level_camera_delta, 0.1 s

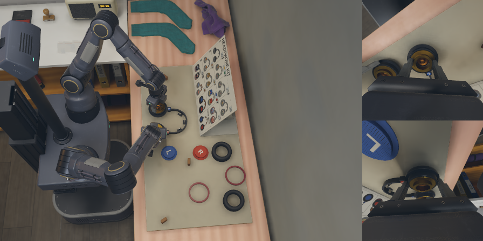R -104 1661 773, 3 87 50, -100 1 6, 76. L -99 1650 901, -1 100 0, 49 1 87, 51. Base. Camera 1706, 1 90 45, 100 -1 0

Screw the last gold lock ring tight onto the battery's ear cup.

R500500500500500500492 L500501500500500500496 B500500500
